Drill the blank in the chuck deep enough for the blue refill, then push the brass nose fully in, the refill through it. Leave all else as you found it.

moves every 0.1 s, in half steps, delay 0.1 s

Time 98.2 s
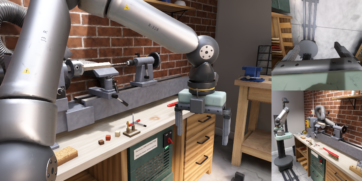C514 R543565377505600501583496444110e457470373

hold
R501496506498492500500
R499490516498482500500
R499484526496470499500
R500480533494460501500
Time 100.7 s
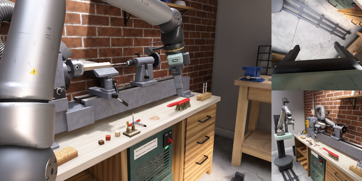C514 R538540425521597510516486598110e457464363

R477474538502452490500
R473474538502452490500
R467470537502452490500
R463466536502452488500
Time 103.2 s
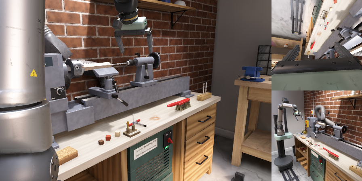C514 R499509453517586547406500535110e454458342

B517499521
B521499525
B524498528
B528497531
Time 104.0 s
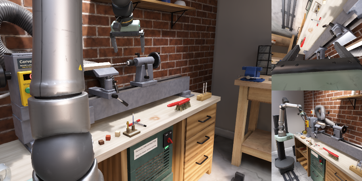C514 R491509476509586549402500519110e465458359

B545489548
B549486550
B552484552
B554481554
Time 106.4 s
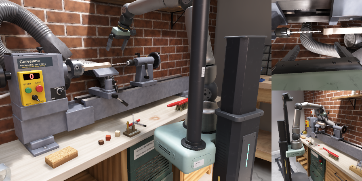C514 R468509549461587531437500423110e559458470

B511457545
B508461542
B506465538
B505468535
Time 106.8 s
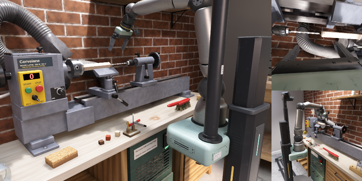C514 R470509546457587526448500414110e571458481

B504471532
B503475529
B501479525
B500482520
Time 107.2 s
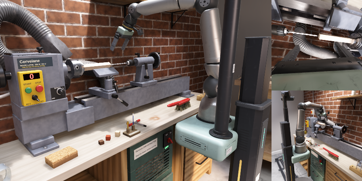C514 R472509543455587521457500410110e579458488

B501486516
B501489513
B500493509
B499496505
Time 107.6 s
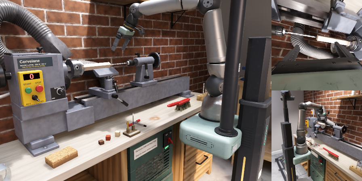C514 R473509541454587519462500407110e583458492

hold
hold
hold
hold
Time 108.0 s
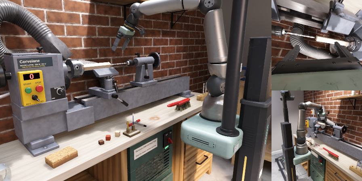C514 R473509540453586518463500407110e583457492

R486504475500500502460
R469512449502498502460
R457516427503496505460
R449518413503496507460
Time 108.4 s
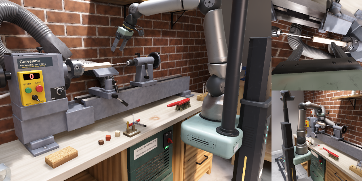C514 R470510534452586518463500407074e583458491

R445518404503496507460
R439522399503496507465
R438524397503496507500
R440522397502496509500
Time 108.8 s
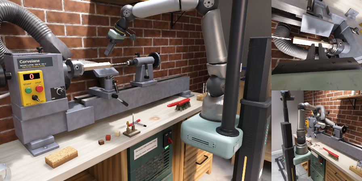C514 R458514514448583519466500406000e578459487

R440522397502496509500
R440522397502496509500
R438524397502496509500e452522452
R439524399502496509500
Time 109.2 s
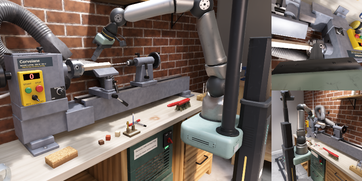C514 R445519491442580519469500405000e569462480

R437524399502496509500
R437524403502496509500
R433526402502494509500
R432526404502494511500
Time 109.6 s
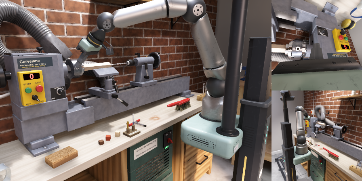C514 R432525468437576519472500404000e557468469

R432524406502494511500
R432522406502494511500
R438522417502496509500
R446520429501496508500
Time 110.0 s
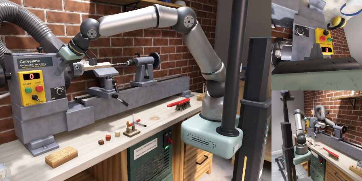C514 R417530447431571517476500403000e545480457

R459514446501496506500
R471510460501498504500
R484504479
R495502495500498502500
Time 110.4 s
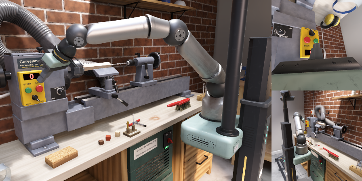C514 R408534434428567517478500403000e536492451

R500500502
hold
R498502500
R485518505
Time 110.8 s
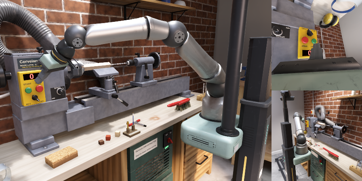C514 R407534433427567516478500402000e536492451

R470536509
R461546511
R463542515
R468528517
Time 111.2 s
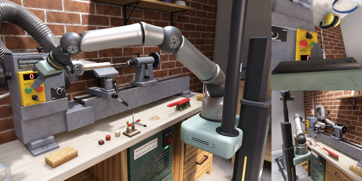C514 R401540434428567516478500402000e531498451

R474514518
R481504517
R485502517
R487502514
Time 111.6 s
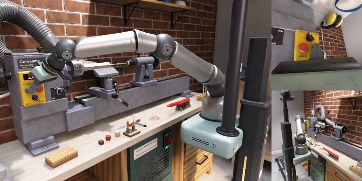C514 R396544437427567516479500402000e525504453

hold
hold
R516494493502502500500
R544486484
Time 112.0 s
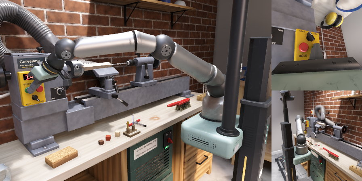C514 R395544438428567515479500402000e525504454

R573470514505504497500
R589460547505504493500
R595458571508504491500
R597458579508506489500
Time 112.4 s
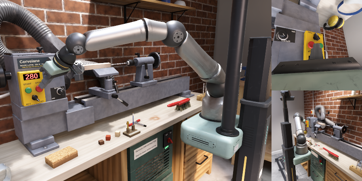C514 R409539442430568519476503403000e538489453

R598458583508508489500e582426529
R598460585506508489500e581434533
R598464587506508491500
R595468591507508493500
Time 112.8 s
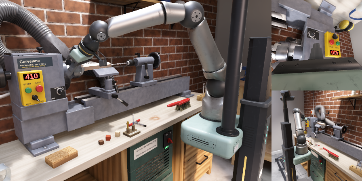C514 R430530460435572526473510404000e556472460

R595474591507510493500
R595478593505510495500
R592484598507512497500
R591488600507514497500
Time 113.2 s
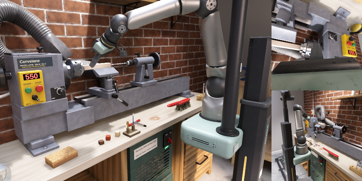C514 R450524480440573533467515407000e573461472

R590494598504514499500
R589496602504514501500
R587500604504514501500
R585504603504512503500
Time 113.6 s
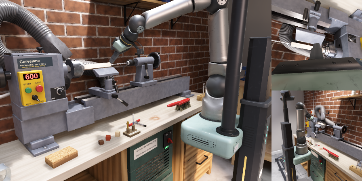C514 R470522502443571541458518411000e590456488

R585504603504510503500e578506575
R583504603502510500500e576512571
R579504602502508500500e576516561
R578504604502506502500e580520551
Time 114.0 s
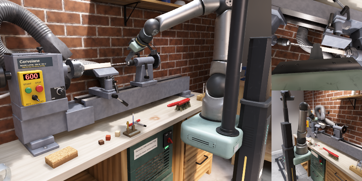C514 R488523526446569547451519415000e607458504

R578506604500504502500e581526548
R576506604e577530543
R576506606498502500500e576534539
R574506603e572538538
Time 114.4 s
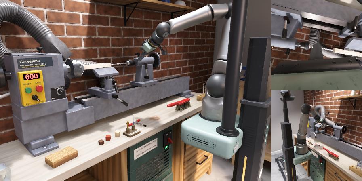C514 R505524549446569549448519416000e625463516

R568504594498500500500e564538536
R560504584e553536532
R545504565498500500500
R532504547
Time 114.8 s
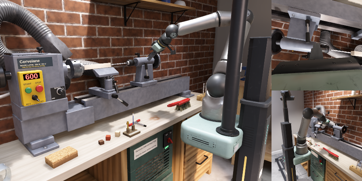C514 R520525570446569548448517416000e639472524

R516502523
R505500507
hold
hold
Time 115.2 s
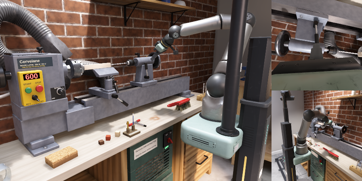C514 R524526577446570547448517416000e643475526

hold
hold
R490512508500500500538
R479526516
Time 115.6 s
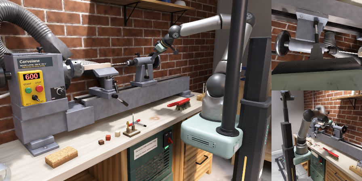C514 R524526577446570547448517416000e643474526

R474532520e465488512
R478530518
R480528521
R478528518
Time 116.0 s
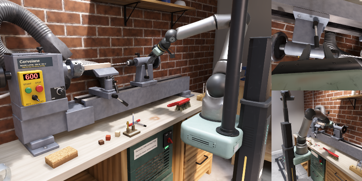C514 R519532581446570547448517416038e636472528

R478526518
R483522515
R490514508
R497504504
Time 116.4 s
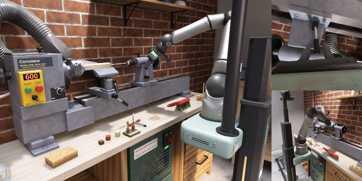C514 R515538584446570547448517416038e628469529

hold
hold
hold
R500500500500500498462
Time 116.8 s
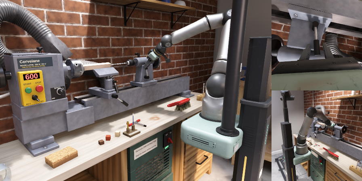C514 R514538585446570547448517416038e627469529

hold
hold
hold
R502500500497500504500
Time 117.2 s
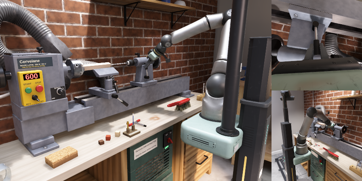C514 R514538585447570547448517416018e627469529

R505500505492500511500
R512498512482500519500e551544542
R519498518472500529500
R524500523465500534500
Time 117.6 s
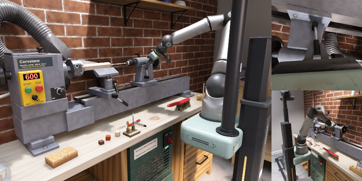C514 R515538586443569544448511415019e631472532

R524504523465500536500
R526506525462500538500
R526510525462502538500
R524512523465502536500e566626551
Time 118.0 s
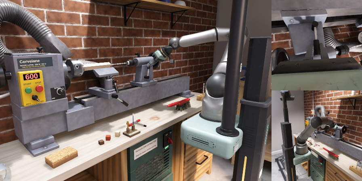C514 R519538590427562527450477416019e648492546

R521514520467502533500e553622542
R519514518470500529500e540600528
R514512513478500522500e528566513
R510510510483502515500e517538505
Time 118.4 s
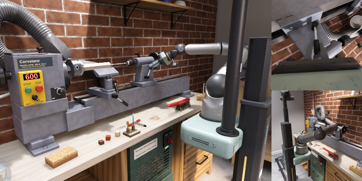C514 R523540594414549514459448425019e659515554

Re510522502
R505504505493500505500
R504504503
hold
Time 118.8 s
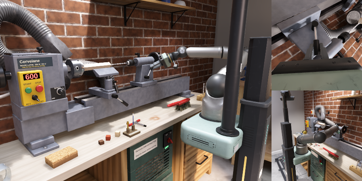C514 R524541595411544512462442428019e661519555

R504504503495500503517
R502502502498500502500
R500498498500500500500
R513488494502500498500
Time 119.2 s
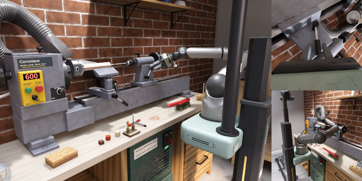C514 R525542595411544511462441429036e661520555

R538480493
R558476495502502488500
R571478499504504476500
R568482505508504467500
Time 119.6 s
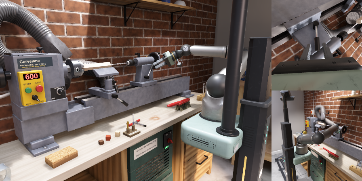C514 R532538594413548513459444428036e665518550

R557490511512506459500
R539486519512508456500
R525472527512508456500
R510452536516508458500
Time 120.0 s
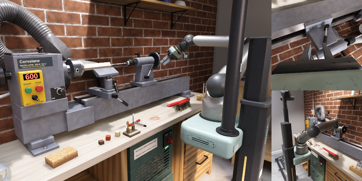C514 R545534597431569522442465426036e664502540

R492434543518508461500e414412492
R477446547516508466500e409430506
R468482551513508476500e420454516
R470512541509504485500e441478522
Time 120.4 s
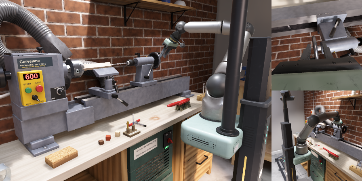C514 R544523606455582534431493428036e647484538

R476528528
R487526514
R497512506
hold
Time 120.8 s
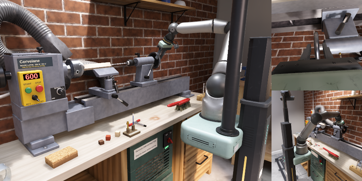C514 R539527612461584538430500429036e638482542

R500500500
hold
R500500500500500500464
hold
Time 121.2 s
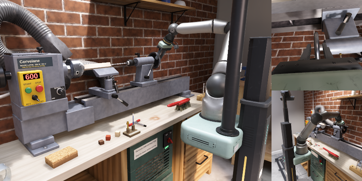C514 R538527613461584538430500429036e638482542

hold
R500500500
hold
R495500495
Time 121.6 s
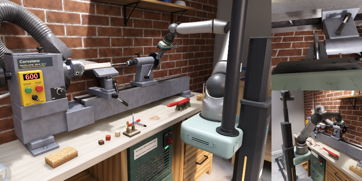C514 R538527612461584538430500429016e638482542

R490500490
R484500485
R479500480
R476500475
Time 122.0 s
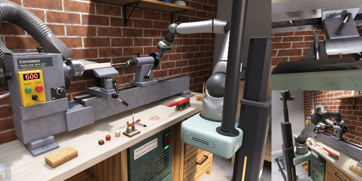C514 R538527612461584539430500429016e638481542

R474500475
R474500475
R473500473
R471500472
